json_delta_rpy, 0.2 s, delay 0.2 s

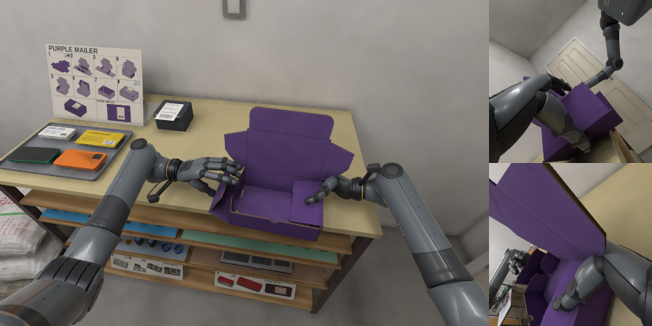R 584 -75 915, -43 88 -18, 89 38 -26, 96, tips 18 -9 122, 29 106 123, 6 107 124, -18 107 121. L 543 131 932, 0 -86 -52, 11 51 -85, 96, tips 18 14 121, 29 -106 123, 6 -107 124, -18 -107 121. Base. Camera 131 13 1444, 70 11 -70, 15 -99 0

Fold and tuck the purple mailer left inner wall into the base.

{}
